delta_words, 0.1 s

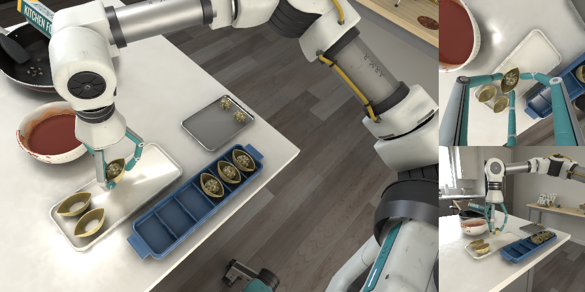R -145 586 318, 0 100 0, 87 0 -50, 43, tips 0 -29 199, 24 14 199, -23 14 199. Base. Camera 656, 12 81 57, 99 -14 0

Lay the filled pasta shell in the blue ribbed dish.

R right 28 up 10 near 5 ccw 12 close 14t500506499i493495498m505496499 B500500500
